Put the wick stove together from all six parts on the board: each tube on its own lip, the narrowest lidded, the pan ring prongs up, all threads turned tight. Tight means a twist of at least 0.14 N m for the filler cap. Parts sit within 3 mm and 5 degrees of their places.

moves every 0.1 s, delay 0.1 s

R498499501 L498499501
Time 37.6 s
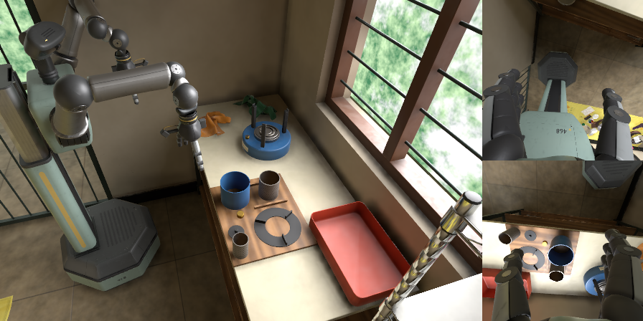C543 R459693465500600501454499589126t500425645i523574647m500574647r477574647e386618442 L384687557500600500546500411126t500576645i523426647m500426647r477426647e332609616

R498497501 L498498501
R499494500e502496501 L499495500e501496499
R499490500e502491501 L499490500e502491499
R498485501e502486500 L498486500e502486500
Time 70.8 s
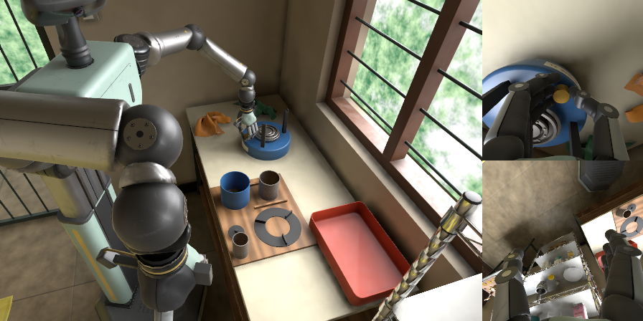C543 R478628302500600501512499599126t500425645i523574647m500574647r477574647e404553324 L509753565500600500430500571021t500519644i523488645m500480647r477484646e451633574

L496499503500554499500t500488495i500502499e503496500
L497499503500554500500r500507497e506494498
L498499503500555500500
L499499503500554500500
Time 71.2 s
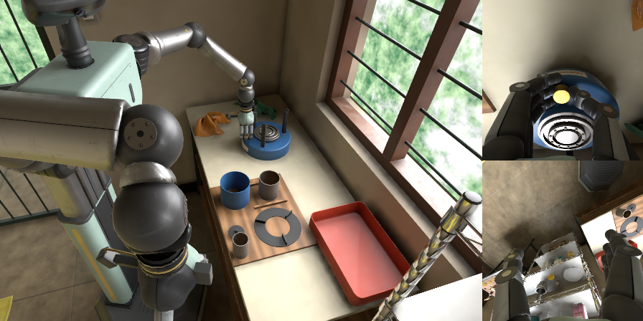C543 R478628302500600501512499599126t500425645i523574647m500574647r477574647e404554324 L508753567500600500503500600020t500519644i523490644m500481647r477484646e452631574

L500499503501554500500
L500499502501554499500
L501499502500554499500
L501499502500552500500e507496496
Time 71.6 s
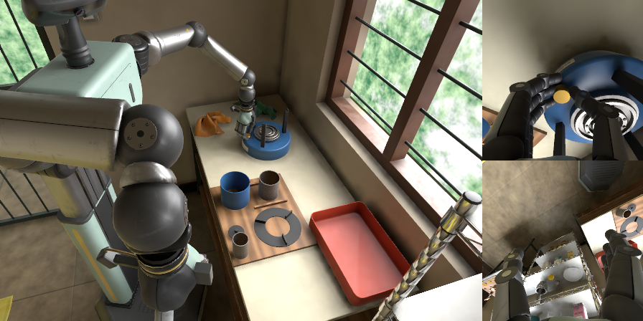C543 R478628302500600501512499599126t500425645i523574647m500574647r477574647e404553324 L510753569500600500581500559020t500519644i523490644m500481647r477484646e454629574

L501499501500544500500
L501499500500532500500
L499499500500518499500
hold
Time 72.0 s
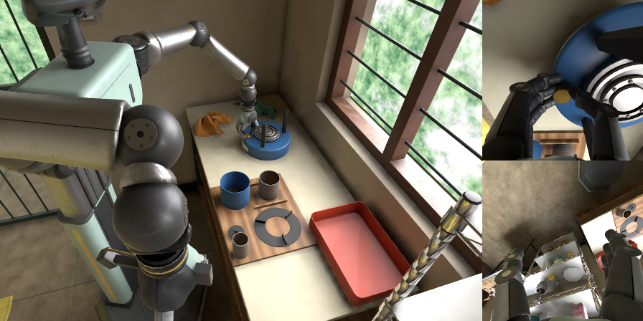C543 R478628302500600501512499599126t500425645i523574647m500574647r477574647e404554324 L511753569500600500599500515020t500519644i523490644m500481646r477484646e456628573

L498499500500501500500
hold
hold
L498499499501499500500t500491497m500507498r500505499
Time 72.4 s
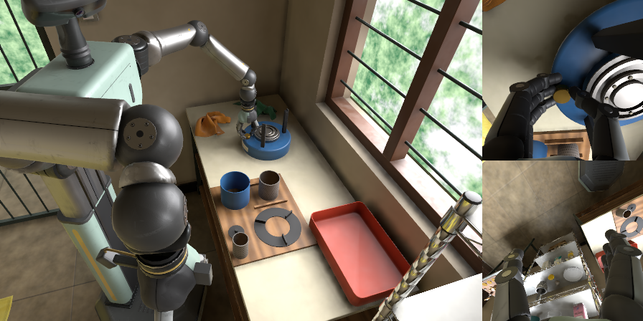C543 R478628302500600501512499599126t500425645i523574647m500574647r477574647e404554324 L511753569500600500599500512020t500519644i523490644m500481646r477484646e456628573

L498499499501498500500t500497499m500502499r500502499
L498499499500497500500t500501500m500499500r500499500
L498499499500493500500i500499500
L497499499500480500500i500498500m500499500r500499500
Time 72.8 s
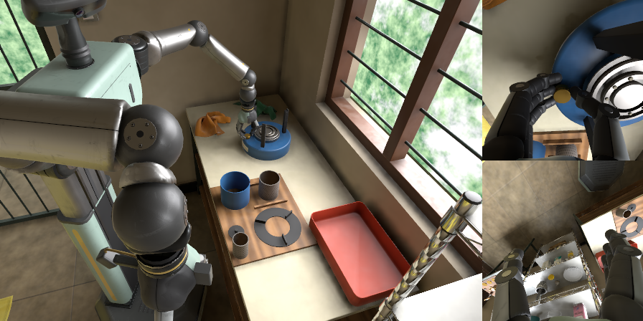C543 R478628302500600501512499599126t500425645i523574647m500574647r477574647e404554324 L510753569500600500599500515023t500521645i523490644m500480647r477484646e456628573

L496499499500466500500t500500499m500499500r500499500
L495499499500455500500t500502500i500496500m500497500r500497500e499502501
L495499498500450500500m500498500
L496499497499448500500
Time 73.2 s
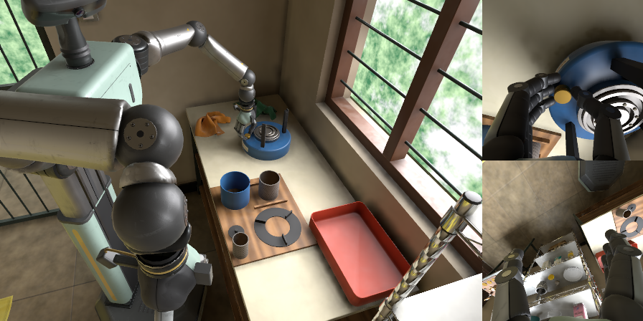C543 R478628302500600501512499599126t500425645i523574647m500574647r477574647e404553324 L509753568500600501576500565027t500522644i523487644m500478647r477482646e454629573

L497499496499448501500
L498499496500447501500
L499499495500447500500i500495501r500498500
L499499496500447500500i500494502
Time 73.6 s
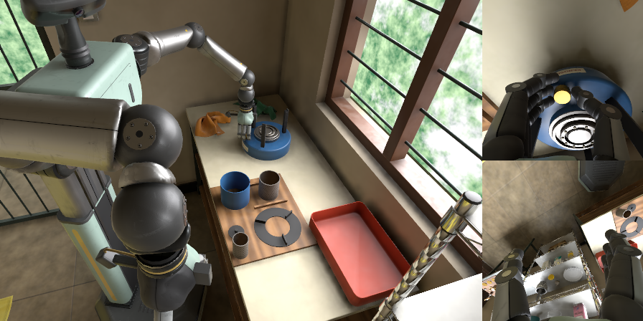C543 R478628302500600501512499599126t500425645i523574647m500574647r477574647e404553324 L508753567500600500508500600028t500523645i523485644m500478647r477480646e452631574

L500499496500447500500t500501500i500493502e501502499
L501499496500448500500r500498501e504502498
L503499496499448500500
L502499498499448501500
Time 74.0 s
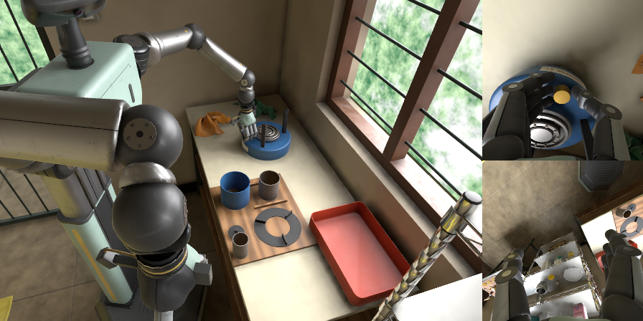C543 R478628302500600501512499599126t500425645i523574647m500574647r477574647e404554324 L509753565500600500435500576028t500524645i523479646m500478647r477478646e452632574

L502499498500446501500
L503499499500447500500
L504499500500448500500
L503500502500456500500
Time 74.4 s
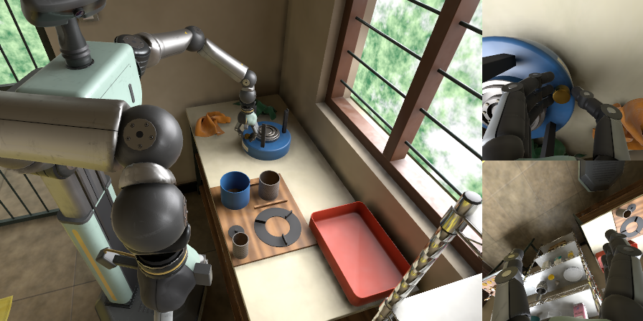C543 R477628302500600501512499599126t500425645i523574647m500574647r477574647e404554324 L510753564500600500400500507029t500524645i523478646m500478647r477479647e452634574

L502500501500467500500r500499500
L501499500500482500500
hold
L499499500
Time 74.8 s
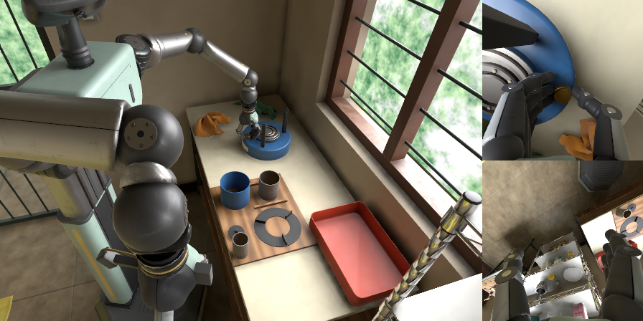C543 R478628302500600501512499599126t500425645i523574647m500574647r477574647e404554324 L511753564500600500406500467028t500524645i523478646m500478646r477477647e452636573

hold
Lt500499500i500501500m500501500r500502499
L498499502t500496500i500504500m500505500r500505499
L497499504500501500500r500505500
Lt500496500i500504500m500505500
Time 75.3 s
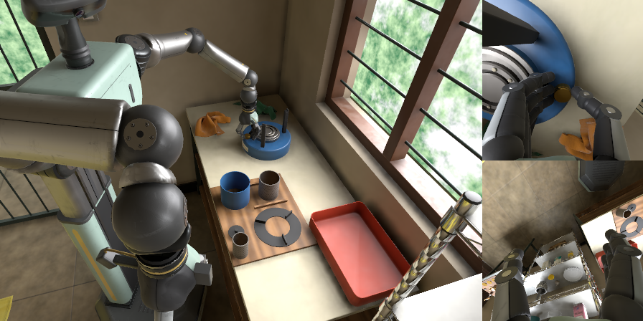C543 R478628302500600501512499599126t500425645i523574647m500574647r477574647e404554324 L511753565500600500405500467025t500523645i523480646m500480647r477480646e452636573

L498499502500502500500t500501500i500504500m500499500r500504500e503497499
L498499502500504500500i500504500r500505500
L498499502500507500500i500504500r500505500
L498500501500517500500i500504500r500504500
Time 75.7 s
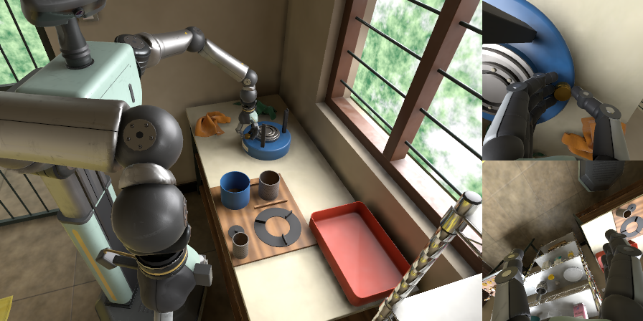C543 R478628302500600501512499599126t500425645i523574647m500574647r477574647e404554324 L511753566500600500404500472027t500523645i523484646m500479647r477485646e452635574

L498499500500528500500i500504500r500505500
L498499499500536499500i500504500
L497499499500541499500t500491497i500502499m500506498r500503498
L497499499501542500500t500482493i500506497m500511496r500507496
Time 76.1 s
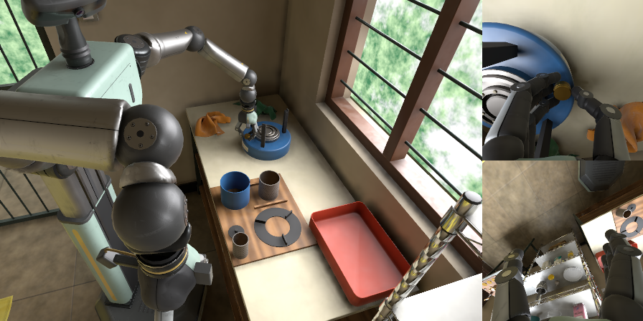C543 R478628302500600501512499599126t500425645i523574647m500574647r477574647e404554324 L510753566500600500401500516028t500523645i523489646m500478647r477489646e452634574

L497499499501542500500t500475489i500509495m500515495r500510495
L498499499500543500500t500478490m500516495e505495498
L498498499500543499500t500479491i500506498m500517495
L499498499500543499500m500520494
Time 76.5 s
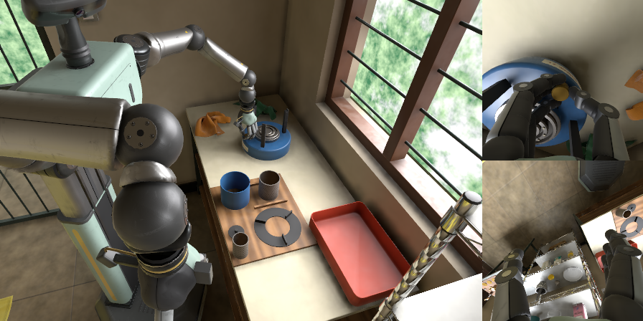C543 R478628302500600500512499599126t500425645i523574647m500574647r477574647e404554324 L509753567500600500430499571023t500518643i523497642m500477647r477493644e452633574

L498499498500542500500
L498499498500542500500m500521493r500507498
L498499498500543500500
L498499498500544500500
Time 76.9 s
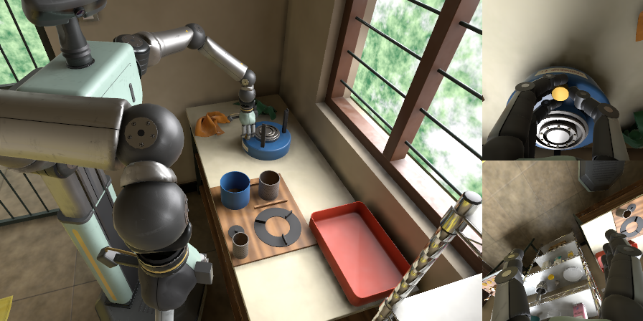C543 R478628302500600500512499599126t500425645i523574647m500574647r477574647e404553324 L510753567500600500485500599023t500518643i523499642m500477647r477494644e452632574

L498499498500543500500e507496497
L497499498500542500500
L497499498500543500500
L497499498500544500500
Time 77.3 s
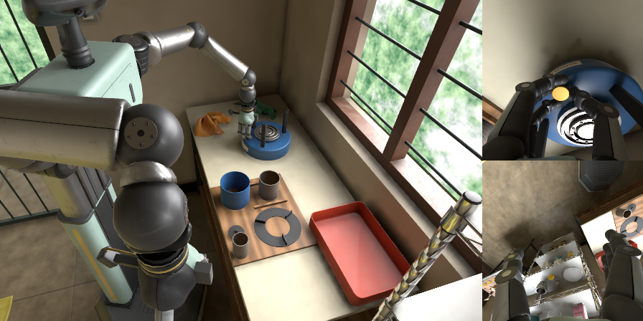C543 R478628302500600500512499599126t500425645i523574647m500574647r477574647e404554324 L510753568500600500547500588023t500518644i523499642m500478647r477494645e454630573

L497499499501543500500t500479491r500505498
L497499499501542500500
L497499499500541500500
L497499499500535500500e506496497
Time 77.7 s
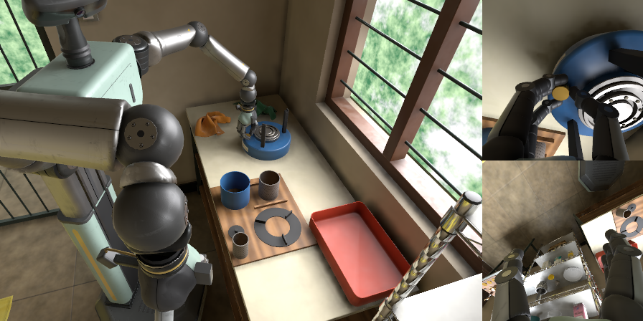C543 R478628302500600501512499599126t500425645i523574647m500574647r477574647e404554324 L511753568500600500590500543023t500518644i523499642m500478647r477495645e455629573

L497499499500526500500
L496499500500514500500t500479490r500502499
Lm500521492r500499500
hold
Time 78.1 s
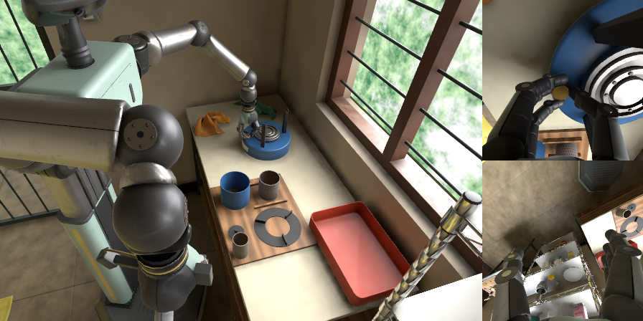C543 R478628302500600501512499599126t500425645i523574647m500574647r477574647e404553324 L511753567501600500599499513023t500518644i523499642m500477647r477498643e456628572

hold
L496499500501504501500
L496499501501507501500m500522492r500498501
L496499501500508500500
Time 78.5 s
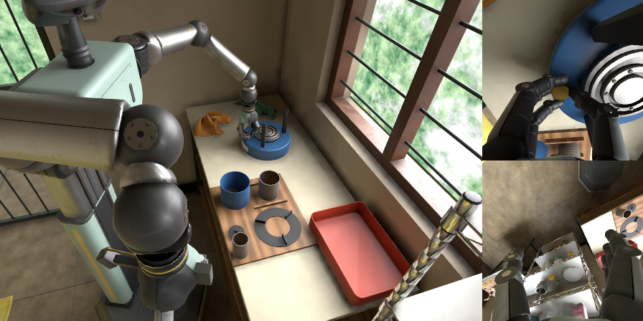C543 R478628302500600501512499599126t500425645i523574647m500574647r477574647e404553324 L512753567500600500600500509023t500517644i523499642m500477647r477497643e457628572

L496499501500508500500e497504501
Le497505501
hold
Lm500523491r500497502
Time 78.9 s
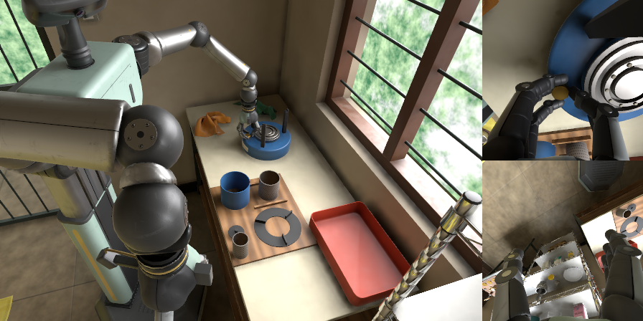C543 R478628302500600501512499599126t500425645i523574647m500574647r477574647e404554324 L512753567500600500600500501023t500517643i523499642m500477647r477497643e456629572

hold
L499499500500500500500
hold
Lt500479491i500502500m500525491
L498499500
L499499500
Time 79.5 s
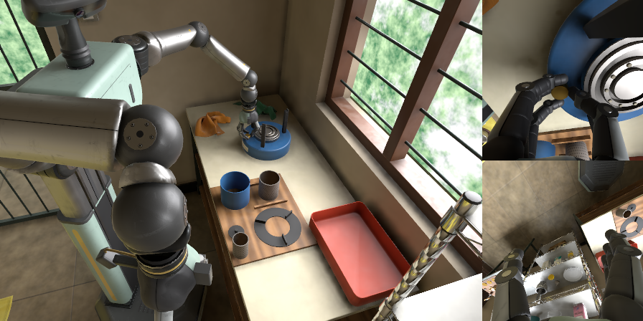C543 R478628302500600501512499599126t500425645i523574647m500574647r477574647e404554324 L512753567500600499600500501023t500517643i523499642m500476647r477497644e456629572

hold
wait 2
Lt500481491m500521493r500499501
L496499500t500491496m500513496
L495500501501501500500t500501500m500501500r500499500
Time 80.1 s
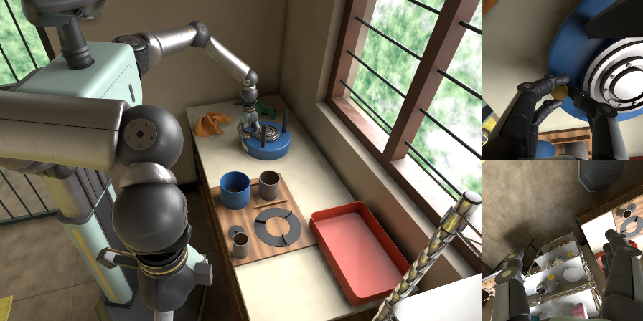C543 R478628302500600501512499599126t500425645i523574647m500574647r477574647e404554324 L512753567500600500600500501023t500516644i523501642m500476648r477496644e456629572

L495500501i500499500m500499500
L495499501
L496493501t500499499i500498500m500498500r500496501
L497486501t500500499i500497500m500498500r500495501
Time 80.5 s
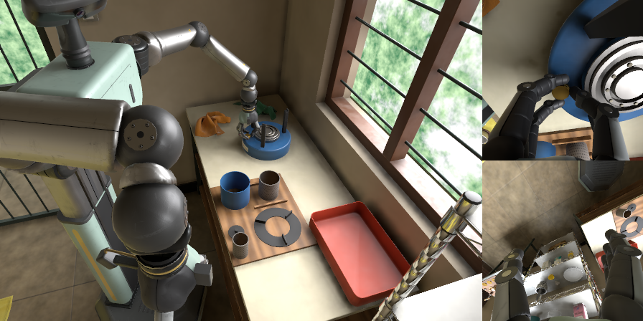C543 R478628302500600501512499599126t500425645i523574647m500574647r477574647e404554324 L511753567500600500600500500027t500520644i523500642m500475648r477498643e456629572

L497472499t500503499i500493501m500495500r500490501
L499460494t500509500i500482503m500493499r500483501
L499453487t500512501i500476504m500491499r500481502
L498453479500501500500t500514501i500476504m500490499r500480502
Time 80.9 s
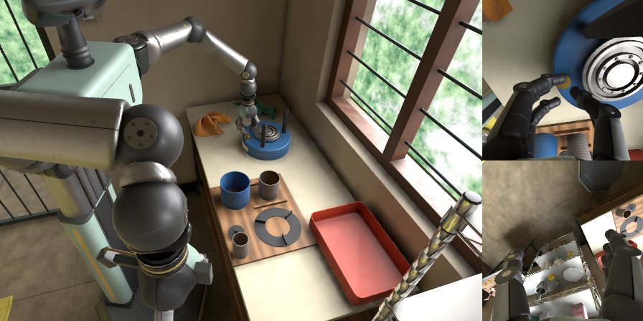C543 R478628302500600501512499599126t500425645i523574647m500574647r477574647e404554324 L510742567500600500600500500033t500522644i523493643m500471648r477489644e451625576

L498456470t500514501i500479503m500489500r500482502
L497462463t500514501i500483501m500489500r500484501
L497468457t500514500i500485500m500488500r500486500
L496475453t500514500i500486500m500488500r500487500e514492494
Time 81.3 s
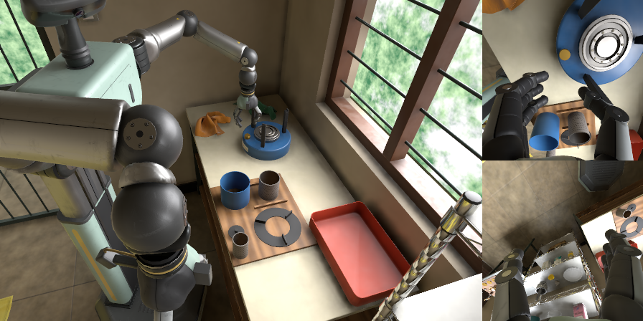C543 R477628302500600501512499599126t500425645i523574647m500574647r477574647e404554324 L510723555501600500600499499060t500537645i523467647m500459647r477467647e447620578

L496481450t500512500i500488500m500489500r500488500e519492491
L496485448499501501500t500508500m500494500r500492500e523493488
L496490448t500503500
L496492447m500501500
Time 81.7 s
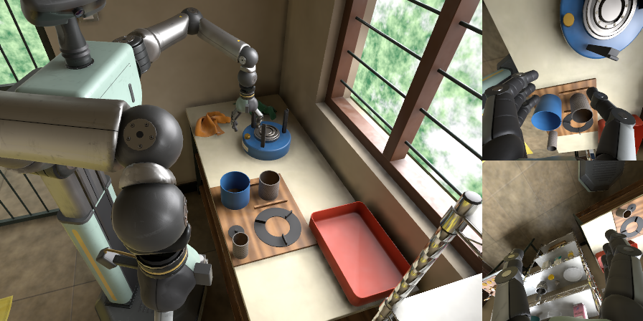C543 R478628302500600501512499599126t500425645i523574647m500574647r477574647e404554324 L509714533500600500600500499086t500550645i523453647m500447647r477453647e453617575

L495495447m500502500
L495498447500501500500m500503500
L496500446m500503500e536492469
L495502446m500503500e537490463
